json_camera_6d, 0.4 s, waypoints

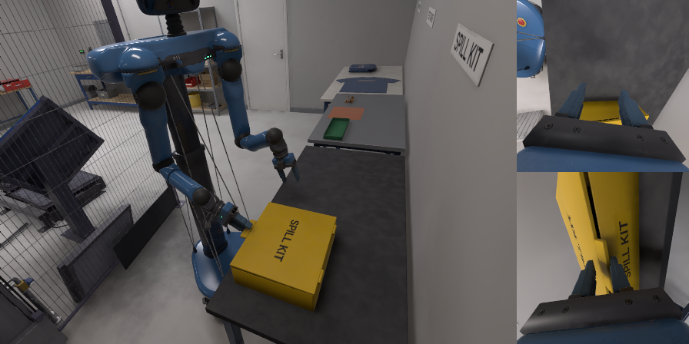R -45 225 1034, 83 55 -8, -37 65 67, 29. L 154 32 1209, 38 84 38, 83 -12 -54, 60. Base. Camera 1702, -10 -84 -54
{"right": {"position": [-0.045, 0.225, 1.034], "rotation": [-0.414, 0.527, -0.743, -0.367, 0.650, 0.665], "gripper": 0.029}, "left": {"position": [0.154, 0.032, 1.209], "rotation": [0.411, -0.524, 0.746, 0.830, -0.123, -0.544], "gripper": 0.060}, "base": [0.000, 0.000, 0.000]}

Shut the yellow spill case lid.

{"right": {"position": [-0.044, 0.231, 1.037], "rotation": [-0.413, 0.526, -0.744, -0.369, 0.650, 0.665], "gripper": 0.028}, "left": {"position": [0.154, 0.031, 1.209], "rotation": [0.411, -0.524, 0.746, 0.830, -0.123, -0.544], "gripper": 0.060}, "base": [0.000, 0.000, 0.000]}
